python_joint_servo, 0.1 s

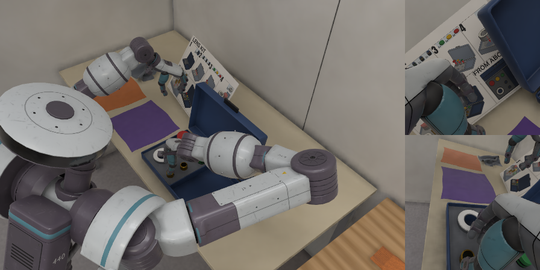R joints -51 137 61 131 50 -39 72, 536 19 85, -15 16 -97, 77 64 -2, 36, tips 22 29 154, 30 86 155, 5 86 155. L joints 84 38 -38 89 64 -78 -7, 850 204 162, 0 1 -100, -76 64 0, 48, tips 22 -24 153, 30 -92 155, 5 -93 155. Torso joints 417. Base. Camera -256 -567 1263, 61 34 -72, 50 -86 2
right.servo_j([-0.895, 2.392, 1.068, 2.289, 0.870, -0.685, 1.259])
right.gripper.move(0.036)
right.move_thumb(0.022, 0.029, 0.154)
right.move_index(0.030, 0.086, 0.155)
right.move_middle(0.005, 0.086, 0.155)
left.servo_j([1.465, 0.658, -0.671, 1.561, 1.122, -1.366, -0.128])
left.gripper.move(0.048)
left.move_thumb(0.022, -0.024, 0.153)
left.move_index(0.030, -0.092, 0.155)
left.move_middle(0.005, -0.093, 0.155)
torso.move(0.417)
base.move(0.000, 0.000, 0.000)

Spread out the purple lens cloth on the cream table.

right.servo_j([-0.816, 2.434, 1.072, 2.305, 0.954, -0.761, 1.247])
left.servo_j([1.463, 0.658, -0.673, 1.560, 1.123, -1.364, -0.128])
torso.move(0.418)
